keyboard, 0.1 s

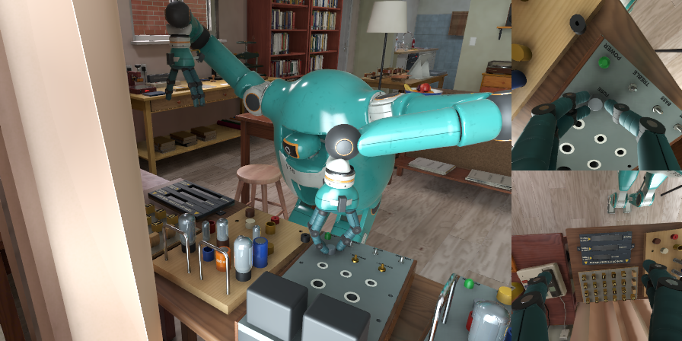R -218 198 1118, 0 100 0, 75 0 -66, 126, tips 0 -75 146, 12 74 147, -12 74 147. L 171 441 695, -1 100 0, 100 1 6, 20, tips 0 20 146, 12 -18 147, -12 -17 146. Base. Camera 520, 0 36 93, 100 -1 0

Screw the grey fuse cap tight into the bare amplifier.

L> a7 r10 w4 q4 z9 thumb 0 -1 0
